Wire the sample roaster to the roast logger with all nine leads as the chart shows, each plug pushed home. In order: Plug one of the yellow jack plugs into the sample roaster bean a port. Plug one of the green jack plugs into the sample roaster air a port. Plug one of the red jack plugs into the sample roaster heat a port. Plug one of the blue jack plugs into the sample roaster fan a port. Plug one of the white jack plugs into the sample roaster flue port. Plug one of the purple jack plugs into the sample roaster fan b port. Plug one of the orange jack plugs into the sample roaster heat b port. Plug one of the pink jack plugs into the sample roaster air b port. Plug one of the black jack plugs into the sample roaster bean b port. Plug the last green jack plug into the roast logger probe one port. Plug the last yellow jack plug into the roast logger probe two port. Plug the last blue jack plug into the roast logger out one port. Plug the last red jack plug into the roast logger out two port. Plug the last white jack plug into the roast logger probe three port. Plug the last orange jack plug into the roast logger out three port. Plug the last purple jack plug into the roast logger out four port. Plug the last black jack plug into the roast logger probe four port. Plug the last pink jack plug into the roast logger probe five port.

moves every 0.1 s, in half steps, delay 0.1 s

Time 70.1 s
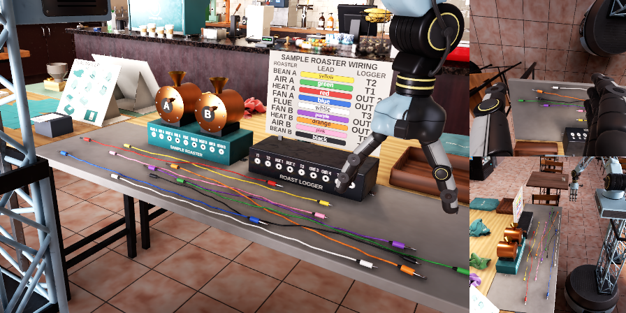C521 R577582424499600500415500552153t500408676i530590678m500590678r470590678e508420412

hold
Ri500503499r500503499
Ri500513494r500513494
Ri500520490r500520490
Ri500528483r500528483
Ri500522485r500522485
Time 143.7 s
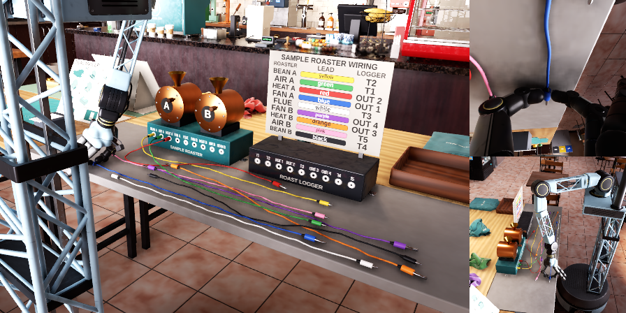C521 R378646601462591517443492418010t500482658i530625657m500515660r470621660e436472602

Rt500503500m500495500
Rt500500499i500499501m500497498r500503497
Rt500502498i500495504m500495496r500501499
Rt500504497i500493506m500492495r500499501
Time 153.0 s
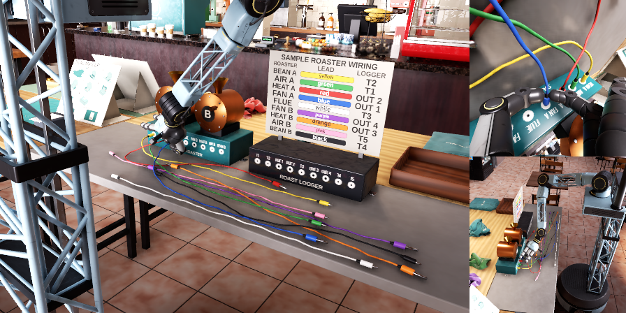C521 R442637631481571568431442543007t500482659i530621661m500512661r470621661e517496550

Rt500518489i500495504m500475483r500495504
Rt500515491i500493505m500477485r500493505
R503496502t500513493i500494504m500480488r500494504
R508496510t500514492m500478486
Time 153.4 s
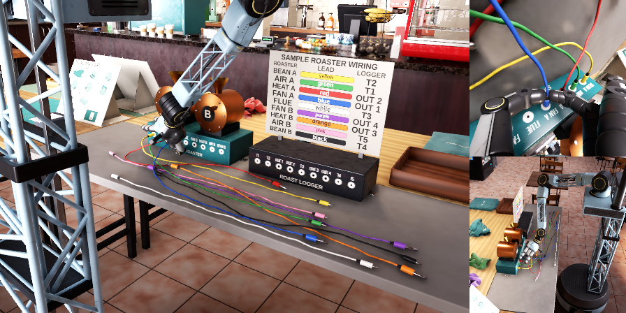C521 R442637631481571567431442543001t500485657i530614666m500510659r470614666e517497550

R511496516t500516490m500475483
R515496521t500517489i500503498m500474481r500503498
R518496525
R522496529m500474482
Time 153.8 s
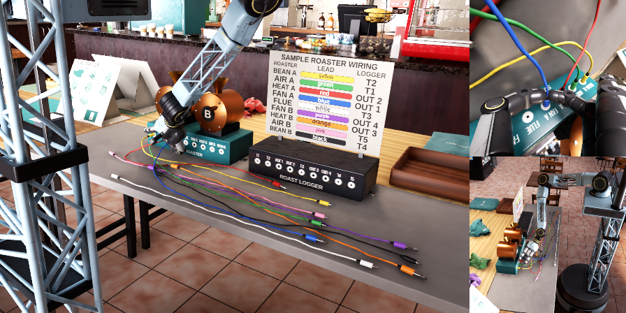C521 R442637632481572567431442543001t500486657i530604673m500510659r470604673e517496550

R518496525
R513496517
hold
hold
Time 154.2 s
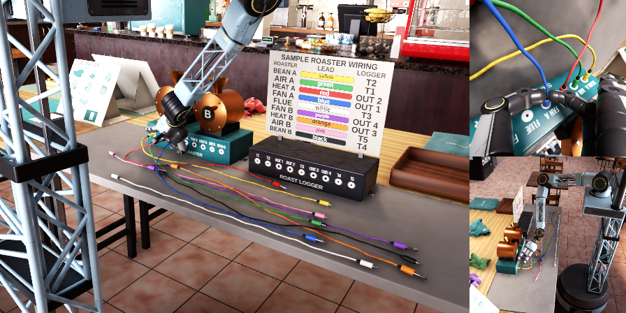C521 R443638634481572567431442543001t500486657i530605672m500510659r470605672e517496551

R508496510t500515491i500505496m500477484r500505496
R503496502t500507496m500489492
R503496499t500497500i500513491m500504499r500513491
Rt500493501i500521483m500509501r500521484
R504496500t500493501i500519485m500510501
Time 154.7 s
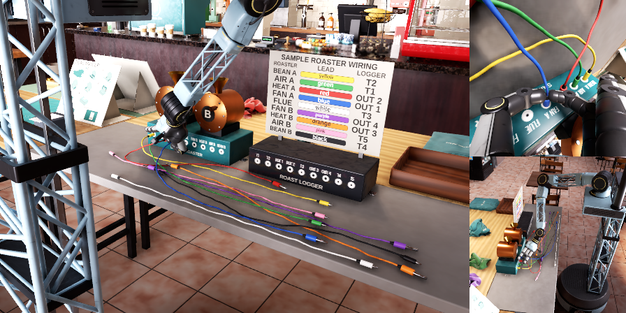C521 R443637634482571567431442543001t500485657i530605672m500510659r470605672e517496551

R501496498t500493501m500509501r500510491e502500497
R500492488t500497500m500503500r500504497e508496491
R500484477t500499500e513488487
R500470461t500501500i500504496m500498500e521474480
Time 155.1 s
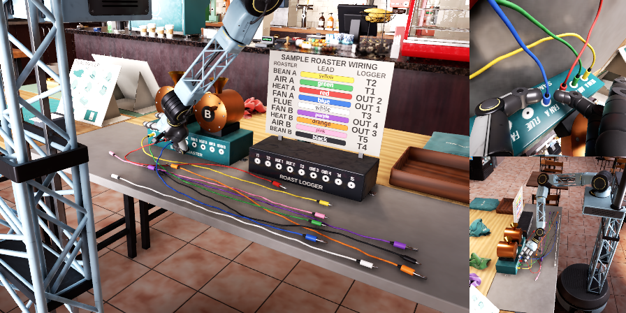C521 R444636633482571568431442543019t500478658i530622660m500521660r470623658e518495550

R494462443498496499500e522468478
R483464431497482493500e516450493
R467474427494466490500i500504496e502436515
R457482428492452486500e485430537
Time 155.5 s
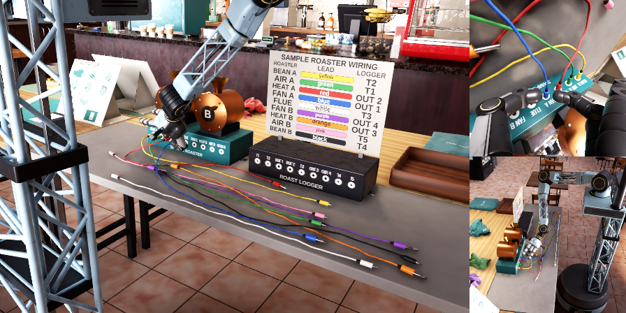C521 R443630623480572566428443540017t500479658i530622660m500519660r470624657e521488547

R458486430491446483500e474428547
R462486435492442481500i500505496e465426554
R464490439492442481500e459430557
R465492442493442480500i500503497
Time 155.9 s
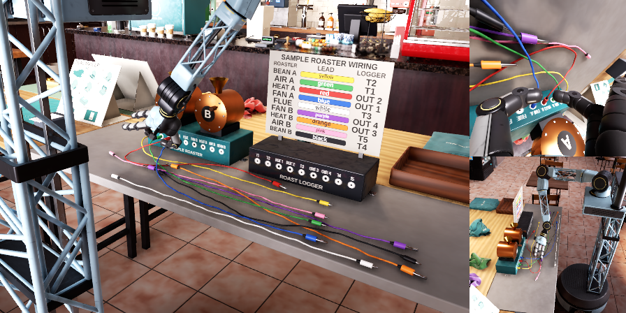C521 R434626608467578553412454514017t500479658i530622659m500519660r470624657e517475555

R466494445495442481500
R466494444498442480500i500499500
R466498444501442479500e432454564
R464498443502444480500
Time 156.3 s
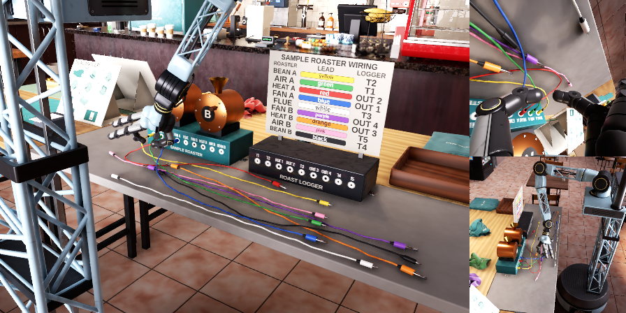C521 R428625596460584537408466479017t500479658i530625657m500519660r470624657e507463567

R464500443504444481500i500501500
R462502438507442481500i500500501
R461502437509444482500i500500501
R458504433508448484500
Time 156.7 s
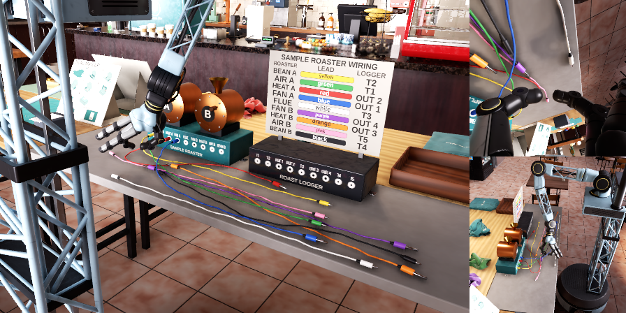C521 R421625584460588525420479443017t500479658i530626656m500519660r470624657e491457580

R460506434508454486500e395496559
R467506443506464490500i500501499e413506544
R476506455504476493500e435508531
R486504473502488497500e459510518
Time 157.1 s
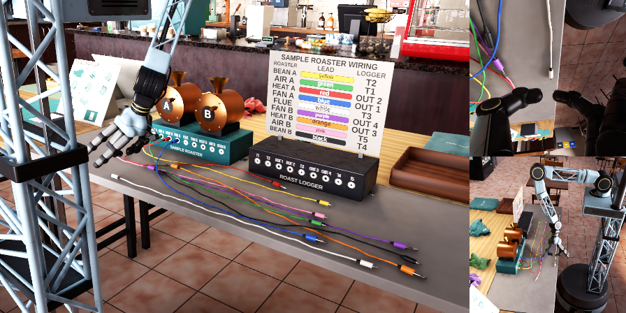C521 R413626572461590517441490420017t500479658i530623658m500519660r470624657e471456591

R494502490501496498500e484504507
Re500500500
R500500500
hold
